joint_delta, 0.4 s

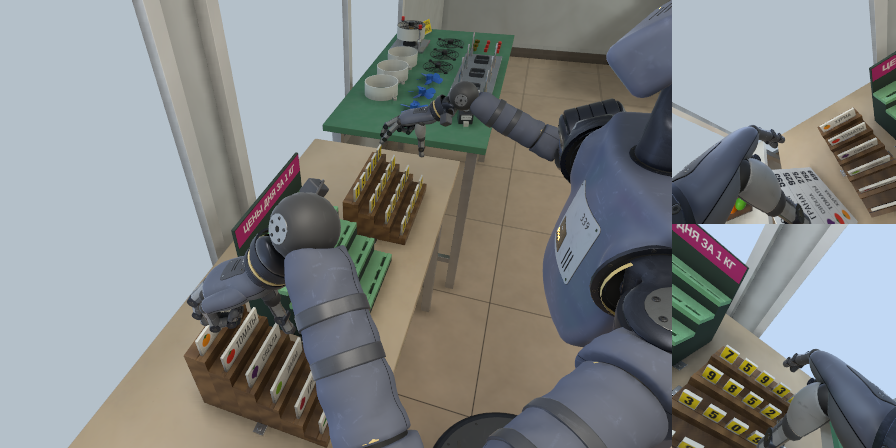R joints -21 49 42 106 60 -61 -6, 439 -568 1043, 24 -3 -97, 96 -12 24, 96, tips 15 -12 123, 24 105 124, 6 106 125, -10 40 67, -22 39 60. L joints 78 49 -52 108 61 -97 47, 563 234 1229, 0 0 -100, -100 0 0, 96, tips 15 12 123, 24 -105 124, 6 -106 125, -10 -40 66, -22 -39 60. Torso joints 803. Base. Camera 333 587 1729, 20 -74 -64, -97 -23 -4

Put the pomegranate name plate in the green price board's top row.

R517509474485490510504469t500521501i500477501m500479500r500500501l500500500 L460500486539461529531468t500479501i500523501m500521500r500500500l500500500 B500500500
